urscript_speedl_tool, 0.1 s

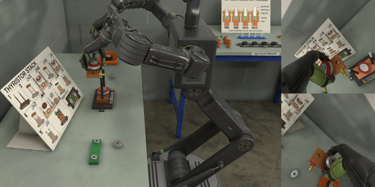R -209 531 1491, 0 100 8, -100 0 -6, 47, tips 15 16 124, 23 79 125, 5 79 125, -10 43 56, -22 42 51. L -192 530 1114, 1 99 -13, 100 -1 1, 47, tips 16 -17 125, 24 -80 125, 6 -80 125, -10 -42 56, -22 -41 51. Base. Camera 755, 1 51 86, 100 -2 0

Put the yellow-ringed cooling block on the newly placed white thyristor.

speedl(in_tool([-0.005, 0.000, 0.002, 0.00, 0.00, 0.00]), a=5) # right
rq_move(167) # right
set_thumb([0.000, 0.000, 0.000]) # right
set_index([0.000, 0.000, 0.000]) # right
set_middle([0.000, 0.000, 0.000]) # right
set_ring([0.000, 0.000, 0.000]) # right
set_little([0.000, 0.000, 0.000]) # right
speedl(in_tool([0.230, 0.045, -0.028, 0.00, 0.00, 0.00]), a=5) # left
rq_move(169) # left
set_thumb([0.000, 0.000, 0.000]) # left
set_index([0.000, 0.000, 0.000]) # left
set_middle([0.000, 0.000, 0.000]) # left
set_ring([0.000, 0.000, 0.000]) # left
set_little([0.000, 0.000, 0.000]) # left
set_base([0.000, 0.000, 0.00])
